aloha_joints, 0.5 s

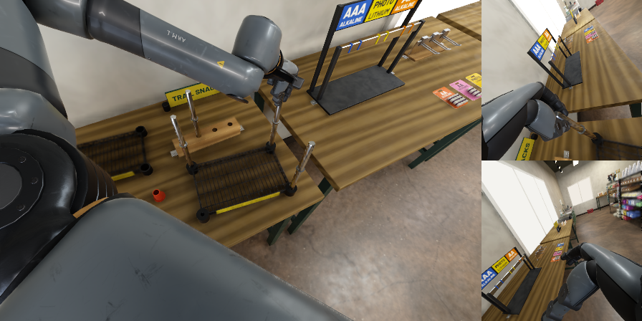R joints -9 41 47 131 -115 76 -114, 465 -344 411, 59 61 -53, 72 -69 0, 96, tips 17 -13 122, 29 106 123, 6 107 125, -18 107 121. L joints 95 80 -106 131 48 -51 82, 550 151 241, 2 0 -100, -99 14 -2, 5, tips 18 -36 123, 25 -59 125, 6 -55 123, -14 -43 57. Torso joints 752. Base. Camera 109 33 643, 47 25 -85, 47 -88 0
[1.650, 1.402, -1.842, 2.294, 0.834, -0.888, 1.434, 0.05, 0.018, -0.036, 0.123, 0.025, -0.059, 0.125, 0.006, -0.055, 0.123, -0.014, -0.043, 0.057, -0.157, 0.719, 0.821, 2.293, -2.000, 1.323, -1.988, 1.00, 0.017, -0.013, 0.122, 0.029, 0.106, 0.123, 0.006, 0.107, 0.125, -0.018, 0.107, 0.121, 0.752, 0.000, 0.000, 0.000]

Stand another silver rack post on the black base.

[1.792, 1.422, -1.937, 2.151, 1.596, -0.476, 0.180, 0.00, 0.020, -0.060, 0.113, 0.024, -0.043, 0.119, 0.006, -0.046, 0.119, -0.013, -0.043, 0.057, -0.156, 0.720, 0.819, 2.290, -2.002, 1.322, -1.988, 1.00, 0.017, -0.013, 0.122, 0.029, 0.106, 0.124, 0.006, 0.107, 0.125, -0.018, 0.107, 0.121, 0.752, 0.000, 0.000, 0.000]
